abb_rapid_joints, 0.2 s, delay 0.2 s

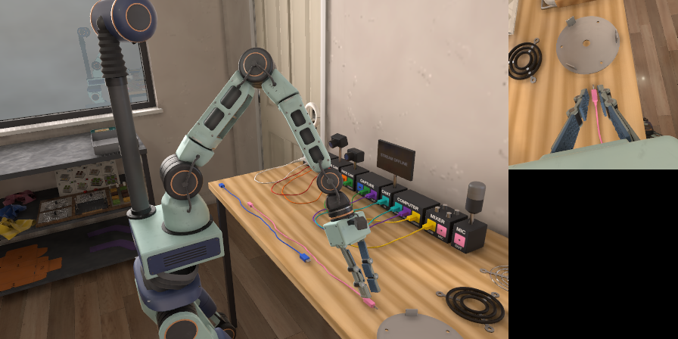R joints 5 37 -37 122 -4 6 52, 379 -378 53, 8 -49 -87, -99 -16 0, 23. Torso joints 387. Base. Camera -168 -969 685, 37 85 -36, 91 -42 -6
MoveAbsJ [4.8,37.3,-37.4,121.8,-3.6,6.3,52.0], vmax, fine, tool0;
g_MoveTo 22.9;
Set_torso [386.6];
Set_base [0.0,0.0,0.0];

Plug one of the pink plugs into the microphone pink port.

MoveAbsJ [2.0,40.6,-39.0,120.3,-0.4,8.1,56.0], vmax, fine, tool0;
Set_base [0.1,0.1,0.0];
